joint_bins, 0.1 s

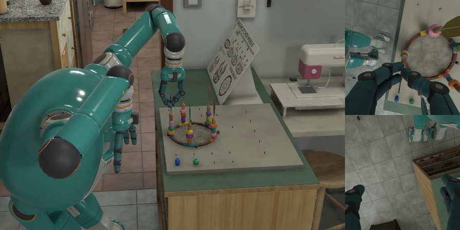R joints 124 98 -50 142 136 -101 -10, 262 -238 1055, 0 0 -100, 0 100 0, 126, tips 0 -75 146, 12 74 147, -12 74 147. L joints 146 94 -96 138 -58 86 93, 317 223 995, -6 -2 -100, 92 39 -6, 0, tips 0 6 145, 12 -6 146, -12 -8 146. Torso joints 392. Base. Camera 610 -1412 1826, -15 87 -47, 99 17 -1

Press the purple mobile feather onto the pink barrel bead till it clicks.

128 128 128 128 128 128 128 255 128 128 128 128 128 128 128 128 128 127 128 128 128 127 127 128 0 128 128 128 128 128 128 128 128 128 128 128 128 128
